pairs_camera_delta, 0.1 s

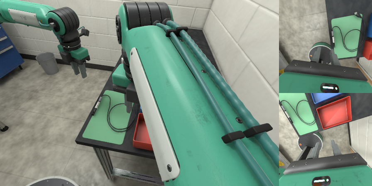R -3 46 359, -5 71 71, 95 24 -18, 40. L -256 -85 582, -5 71 71, 87 38 -31, 32. Camera 552, 5 -70 -71

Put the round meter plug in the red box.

R: position x=+0 y=-2 z=+3 rotation rx=+1.3 ry=-13.9 rz=-13.6 | L: position x=+16 y=+35 z=+5 rotation rx=+0.6 ry=-6.0 rz=-6.7
